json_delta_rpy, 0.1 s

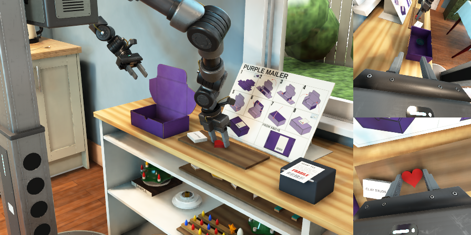R 474 -397 29, 34 0 -94, -1 -100 0, 54. L 499 116 182, -2 -85 -53, -100 2 0, 44. Base. Camera -579 -1349 634, 62 71 -34, 75 -66 -1

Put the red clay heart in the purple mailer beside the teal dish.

{"right": {"position": {"x": 0.0, "y": -0.1, "z": 0.9}, "grip": 0.45}}
